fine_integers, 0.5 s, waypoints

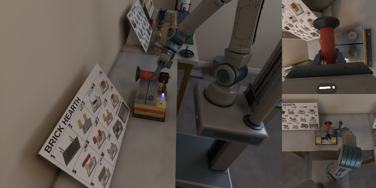R 418 64 157, 34 61 -72, 1 -76 -65, 41. Base. Camera 397 753 683, 8 -73 -68, -98 -17 6
41801,6421,15734,-24060,1465,-4216,4127,0,0,0

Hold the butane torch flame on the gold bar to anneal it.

41720,6379,15840,-24063,1486,-4161,3124,1,10,0
